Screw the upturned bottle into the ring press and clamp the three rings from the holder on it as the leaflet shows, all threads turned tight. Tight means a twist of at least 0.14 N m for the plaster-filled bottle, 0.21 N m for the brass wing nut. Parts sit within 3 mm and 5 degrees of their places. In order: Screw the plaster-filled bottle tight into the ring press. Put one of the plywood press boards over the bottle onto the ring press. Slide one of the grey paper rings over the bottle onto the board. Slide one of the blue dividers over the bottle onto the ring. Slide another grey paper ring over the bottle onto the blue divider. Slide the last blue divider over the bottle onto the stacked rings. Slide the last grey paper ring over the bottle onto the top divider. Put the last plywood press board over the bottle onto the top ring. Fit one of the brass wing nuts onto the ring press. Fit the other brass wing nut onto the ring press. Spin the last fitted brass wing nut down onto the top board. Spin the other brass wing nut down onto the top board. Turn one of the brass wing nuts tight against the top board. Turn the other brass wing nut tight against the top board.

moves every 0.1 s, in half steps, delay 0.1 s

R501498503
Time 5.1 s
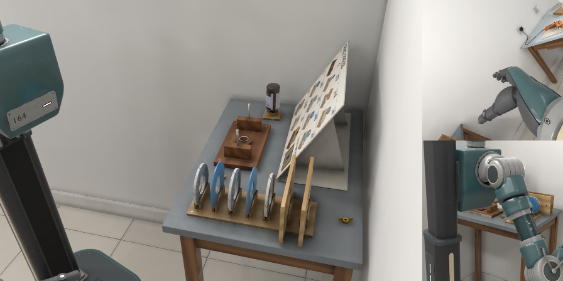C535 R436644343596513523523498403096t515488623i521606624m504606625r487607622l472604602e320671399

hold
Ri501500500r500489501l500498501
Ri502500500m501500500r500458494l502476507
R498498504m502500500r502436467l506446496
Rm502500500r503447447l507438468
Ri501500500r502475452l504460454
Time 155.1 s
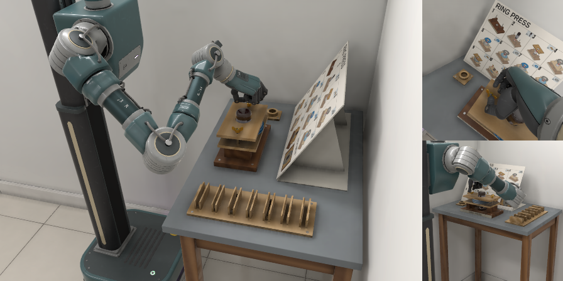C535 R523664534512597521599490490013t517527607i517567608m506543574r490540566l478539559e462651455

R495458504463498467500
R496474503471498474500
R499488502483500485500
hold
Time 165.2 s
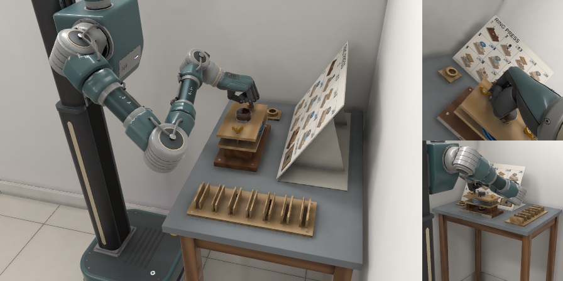C535 R522665529532595498595468496000t521544580i517551625m506543575r490540566l478539560e463648453

R513466514i500501500
R503450511i500499500
R496458507
hold
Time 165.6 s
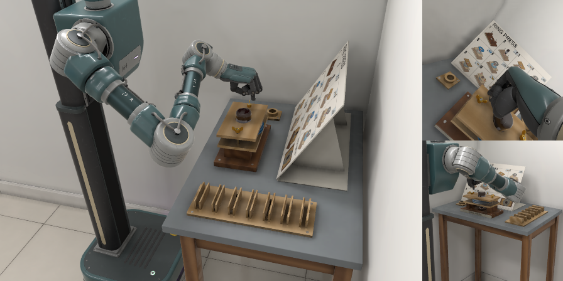C535 R524658531532595498595468496000t521544580i517547624m506543575r490540566l478539560e467646456

hold
R499500502
hold
R498500499500498500500
R497498494500492500500
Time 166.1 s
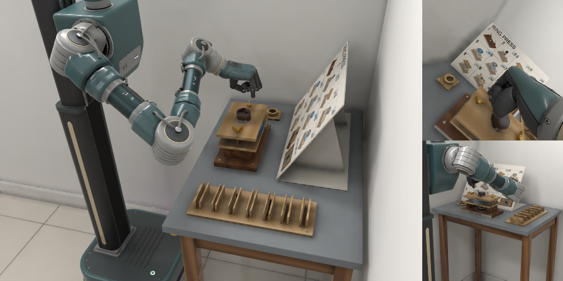C535 R524657531532595498595468496000t521544580i517548625m506543575r490540566l478539560e467645456

R494496486500482500500e481484459
R491492478500472500500
R487492468500470500500
R482492457502472501500
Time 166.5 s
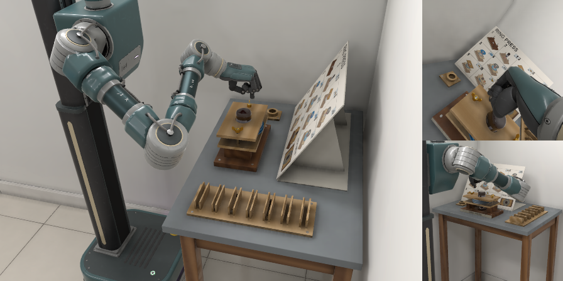C535 R523656528532595503594468509000t521544580i517548625m506543575r490540566l478539560e464642449

R473494443502480501500
R465496423500488500500
R460504412e404472416
R459514409
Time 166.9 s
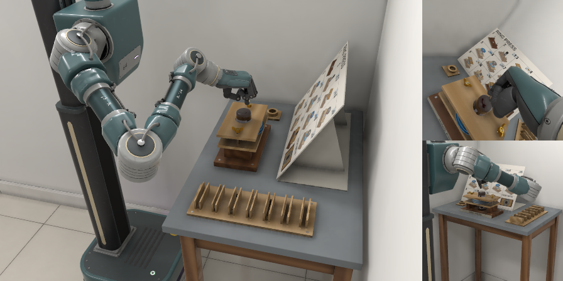C535 R517655515531595507593468520000t521544580i517548625m506543575r490540566l478539560e451639434

R465528423
R475540449
R487542473
R494534490
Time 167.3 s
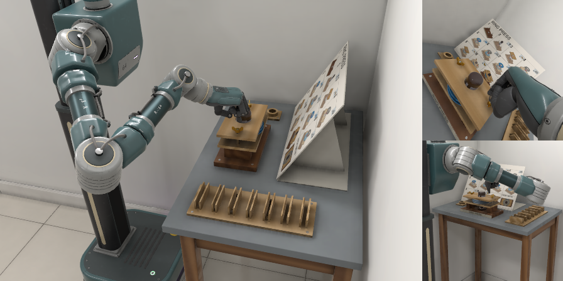C535 R511661501531595507593468520000t521544580i517548625m506543575r490540566l478539560e432635422

R504520497
R513510496
R518504487
R514500478
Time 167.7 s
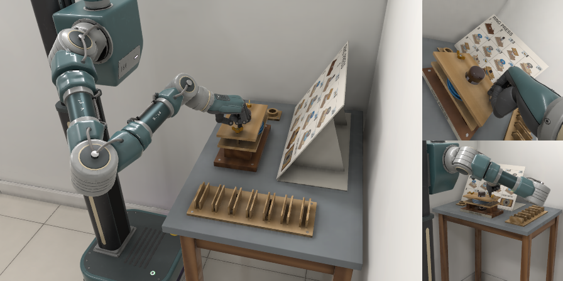C535 R512665499531595507593468520000t521544580i517548625m506543575r490540566l478539560e429636422

R501498471
R489498469
R480500474
R472500481
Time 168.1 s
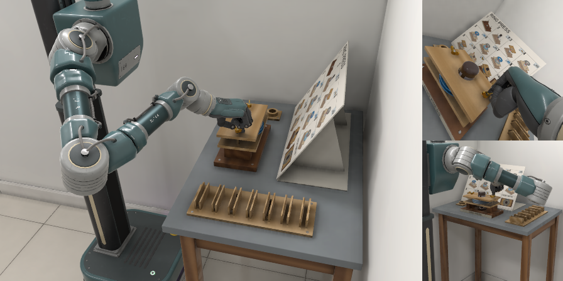C535 R512665494531595507592468520000t521544580i517550625m506543575r490540566l478539560e425633420

R469500495
R469498511i501496499
R478498525
R489498535i501494498e520510508
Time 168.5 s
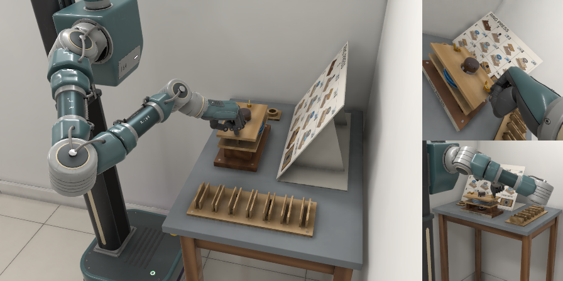C535 R507665493531595507593468520000t521544580i517552626m506543575r490540566l478539560e420632418

R501500541i501494498
R512500547i501495498
R523500534
R530498516i500501500
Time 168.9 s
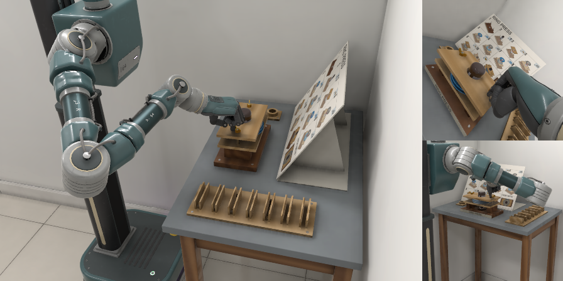C535 R508665499531595507593468520000t521544580i518542622m506543575r490540566l478539560e425635420

R529500497i499503502
R524500481i499505502
R512500472i499507503
R500500466i499507503
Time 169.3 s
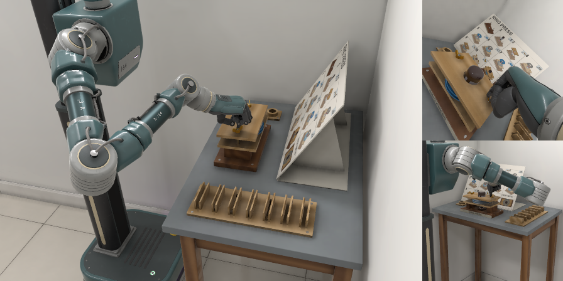C535 R513665498531595507593468520000t521544580i518542622m506543575r490540566l478539560e429636422

R487500464
R475500471i499502501
R469498486i499501500
R467498503
